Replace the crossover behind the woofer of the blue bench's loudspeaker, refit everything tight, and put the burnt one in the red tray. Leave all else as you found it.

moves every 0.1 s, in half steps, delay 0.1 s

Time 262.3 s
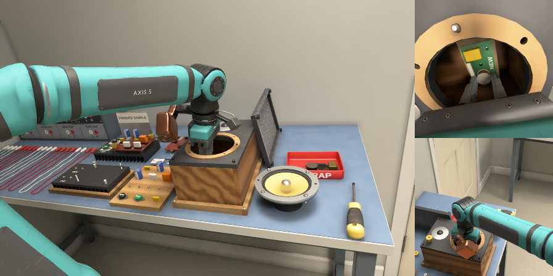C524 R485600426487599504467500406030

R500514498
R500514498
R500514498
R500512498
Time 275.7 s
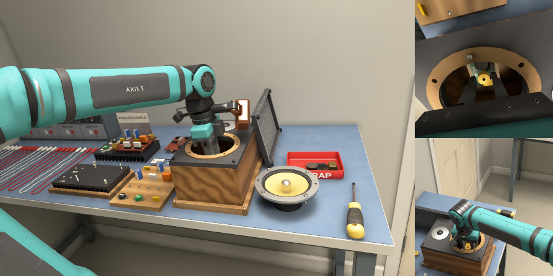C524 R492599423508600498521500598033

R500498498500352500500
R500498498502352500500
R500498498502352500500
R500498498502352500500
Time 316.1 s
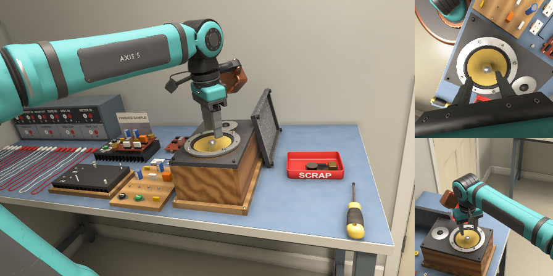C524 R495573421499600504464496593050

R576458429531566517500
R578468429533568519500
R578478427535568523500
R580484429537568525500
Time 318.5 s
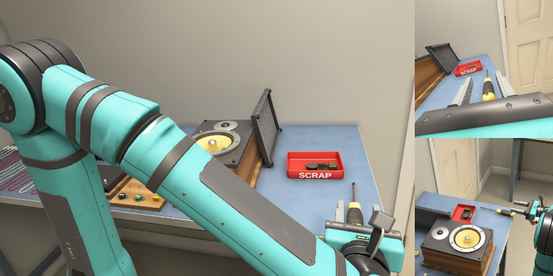C524 R562602366540505592592500460050

hold
hold
hold
hold
hold
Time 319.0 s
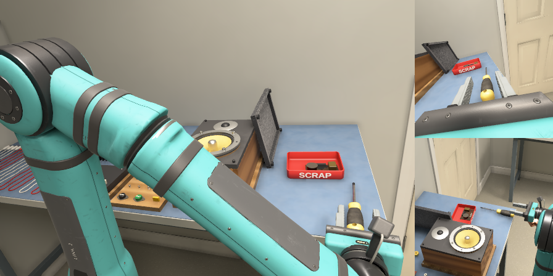C524 R562604367540506592592500460050

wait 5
R496498500
hold
hold
R500510508
R505524520
R511540534500502500500
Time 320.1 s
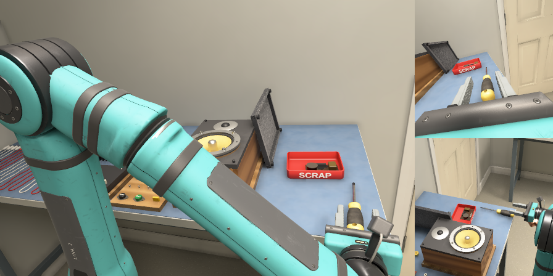C524 R562604367540506592592500460050

R513550544
R513548542
R513542536
R509532530
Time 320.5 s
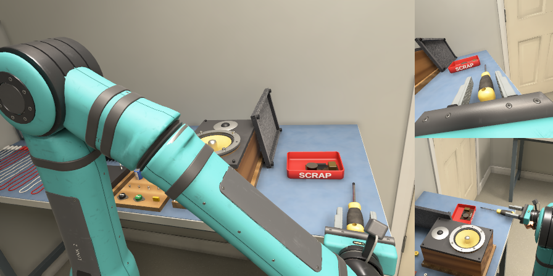C524 R564612373541506591591500459050

R507524522
R505516516
hold
R500502502
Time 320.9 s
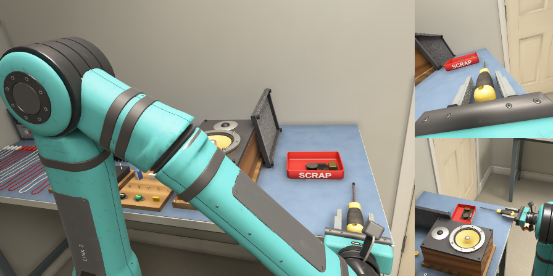C524 R566615376541506591591500459050

hold
R498498500500500500460
R498498500500500500460
R498498500500500500460
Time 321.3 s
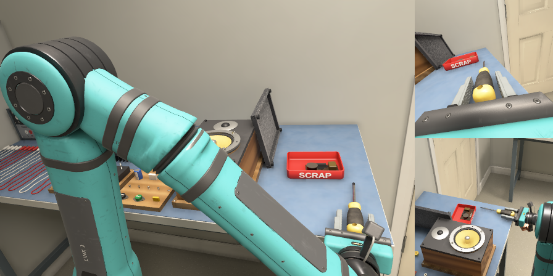C524 R566616377541506591591500459038

R498498498500500500490
R498498498500500500490
R498498498500500500490
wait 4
R496482494
R494464490
R490436486
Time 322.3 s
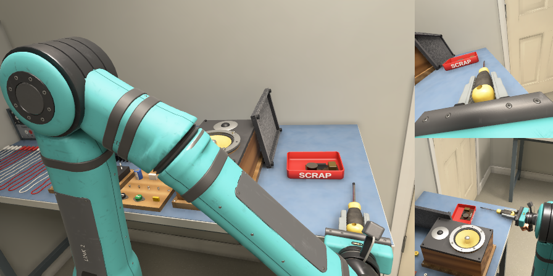C524 R566616377541506591591500459033

R486416486500500496500
R478398493489494480500
R468388501479486459500
R456382513464474433500
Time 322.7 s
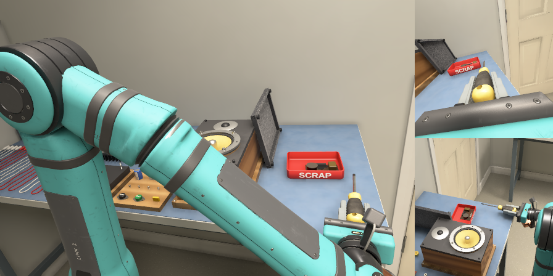C524 R564606375540506591591498460033

R449384522453464414500
R445388526445458402500
R445394526442452396500
R447400524444450396500
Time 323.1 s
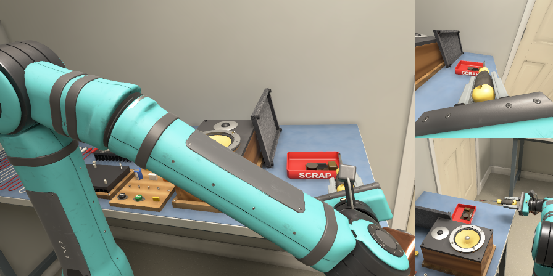C524 R557587378528516595585451483033

R449406522446446396500
R451412522448442396500
R453416520449438398500
R455418518451434398500
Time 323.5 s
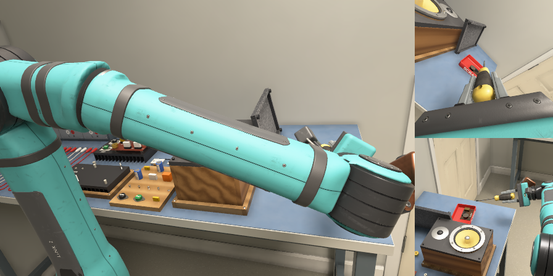C524 R551575382516531594554417518033

R456420515453430402500
R456420515455426403500
R458422515457422405500
R458422513457418407500
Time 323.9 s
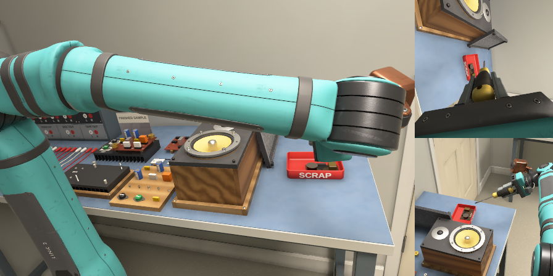C524 R544564385505550586496414550033

R458422513459414409500
R460420511459410413500
R460422511459406417500
R458424513461404423500
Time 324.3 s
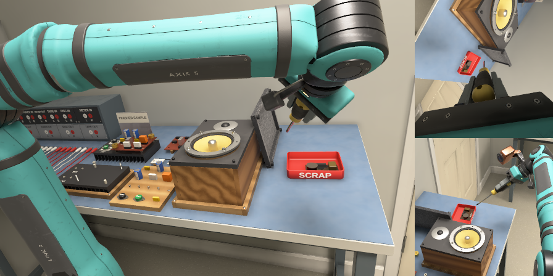C524 R539553387499569573438442553033

R454428516462400427500
R451434518462396433500
R447440520462392437500
R441448524462388443500
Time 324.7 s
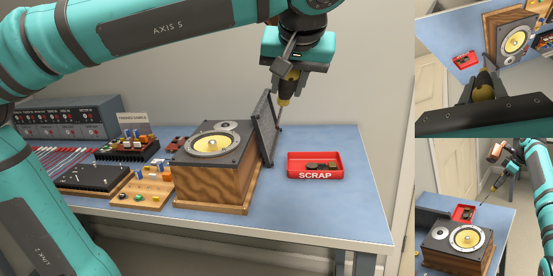C524 R533542390496584554404483520033

R435456528464386447500
R425464535464382455500
R417472539465380461500
R409480543465378467500
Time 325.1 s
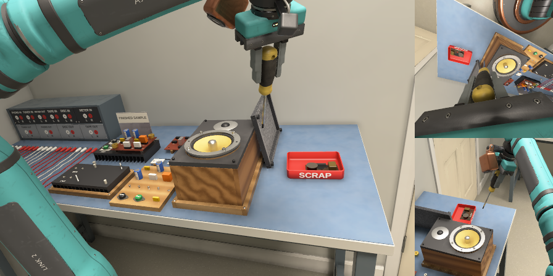C524 R522535395496595531411510456033

R404488547467378473500
R400494551469380477500
R400500551471388481500
R417510545478410487500
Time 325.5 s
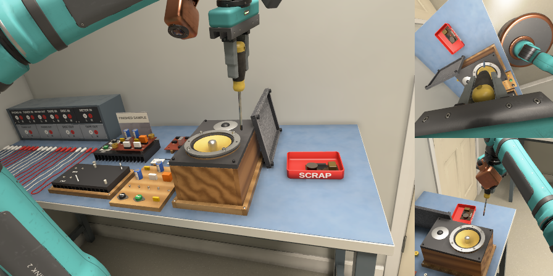C524 R510534401497599513448509415033

R439518532486438490500
R463526519492466496500
R480530509
R490522502
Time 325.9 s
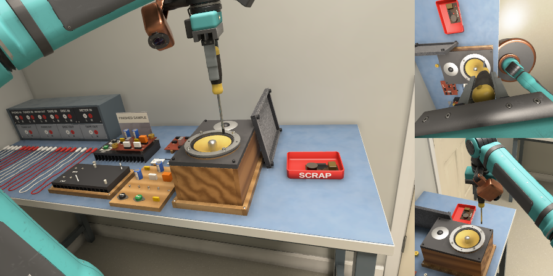C524 R500536408501600502486502401033

R496514500500498500500
hold
hold
hold
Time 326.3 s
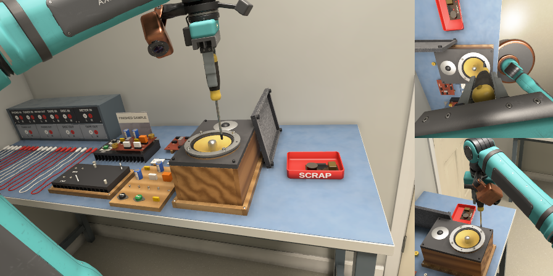C524 R499539408501600501488501401033

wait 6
R500498496
hold
hold
hold
R500510498
R500522496
R500530496
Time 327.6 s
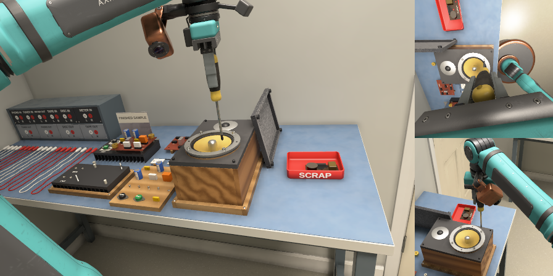C524 R499540408501600501488501401033

R500528496
R500524498
R500518498500508500500
R500514498500546500500
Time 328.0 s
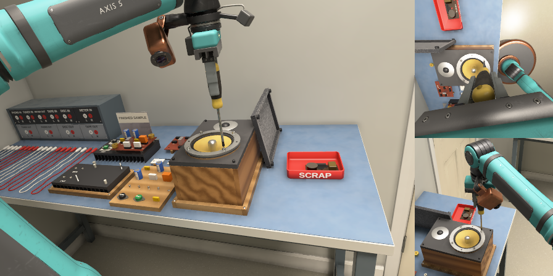C524 R499544408501600501488501401033

R500508498500592500500
R500502498500630500500
R500500498500650500500
R500500498500658500500
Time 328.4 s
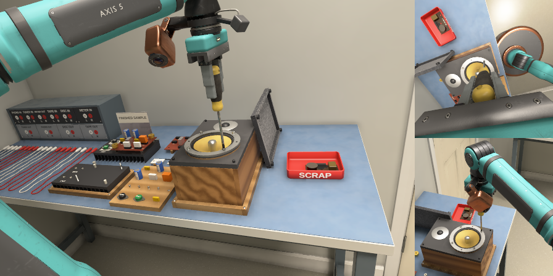C524 R499545408501600501448501415033

R500500496500660500500
R500500496500662500500
R500500496500662500500
R500500498500634500500
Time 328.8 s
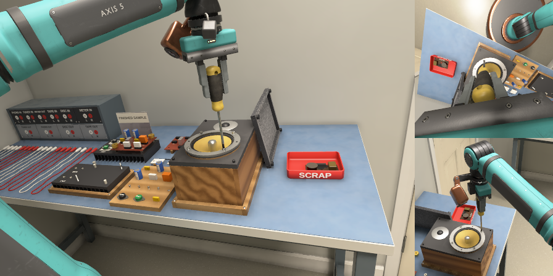C524 R499545408501600500402501480033

R500500498500588498500
hold
R500500498500518498500
hold
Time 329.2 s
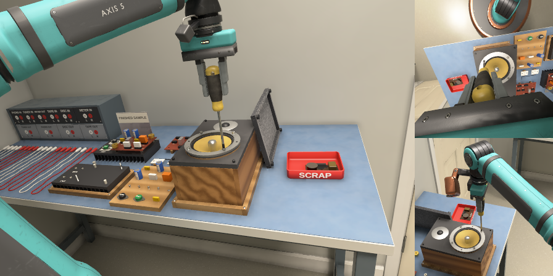C524 R499545408501600500404501528033

hold
hold
R500500498500506500500
R500502496500544500500
R500502496500590500500
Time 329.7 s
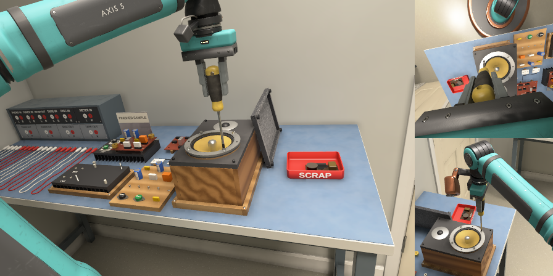C524 R499545408500600500404501529033

R498502496500630500500
R498502498498650500500
R498502498498658500500
R498502498498660500500
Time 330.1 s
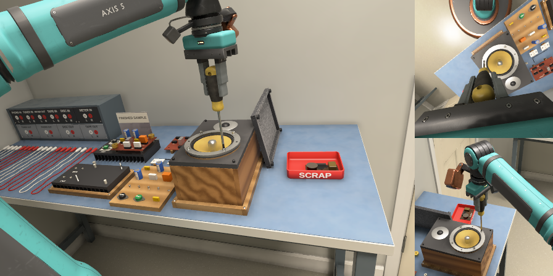C524 R499545408500600500432500573033

R498502498498660500500
R498502498498660500500
R498502498498662500500
R500502498498662500500
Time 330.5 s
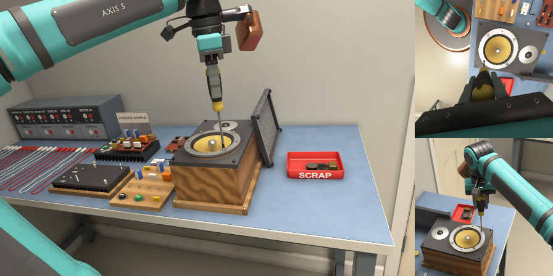C524 R499545408499600500507500600033

R500502498498662500500
R500502498498662500500
R500502498498662500500
R500502498498662500500
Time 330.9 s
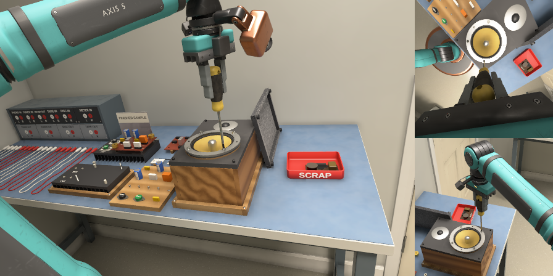C524 R499545408499600500584501554033

R500500498498644500500
R500494498498602500500
R500488498500540500500
R498488498500464500500
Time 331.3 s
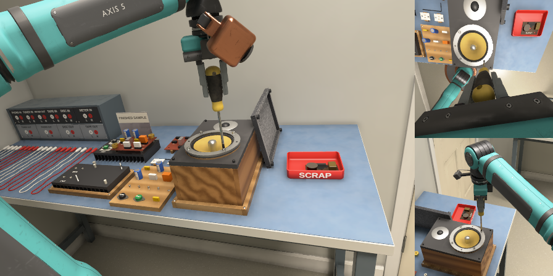C524 R499546408499600501600501492033

R498490496500404500500
R498494498500366500500
R500496498500350500500
R500496498500344500500
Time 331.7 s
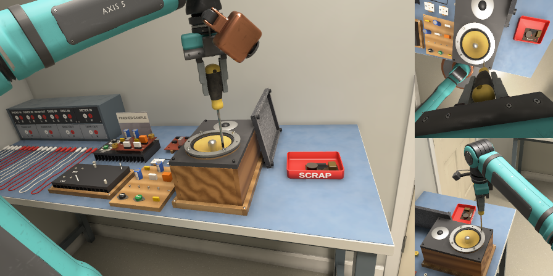C524 R499544408499600500598501521033

R500498496502340500500
R500498496502340500500
R498498496502338500500
R498498498502338500500
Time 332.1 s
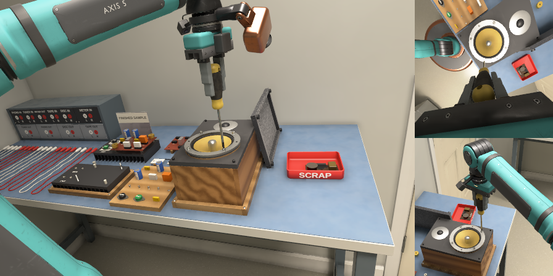C524 R499544408499600499552501585033

R498498498502338500500
R500498498502340500500
R500498498500340500500
R500498498500340500500
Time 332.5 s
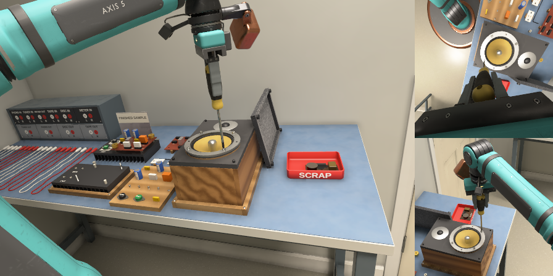C524 R499544408500600499473501596033

R500498498500338500500
R500498498502338500500
R500496498502338502500
R500496498500340502500
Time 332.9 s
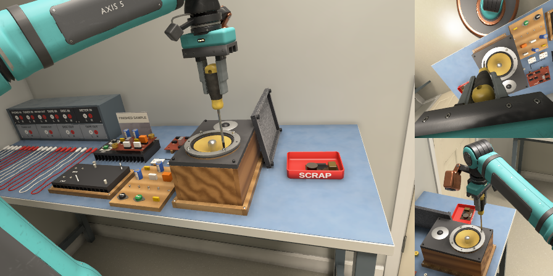C524 R499544408501600499411501545033

R500498498500340500500
R500498498500340500500
R498498498500338500500
R498498498500338500500
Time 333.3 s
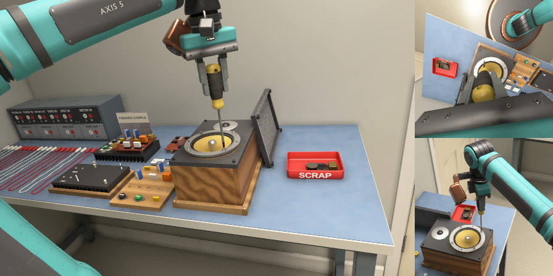C524 R499544408501600501410501456033

R498498498500338500500
R498500498500352500500
R500506498500394500500
R500510498498438500500
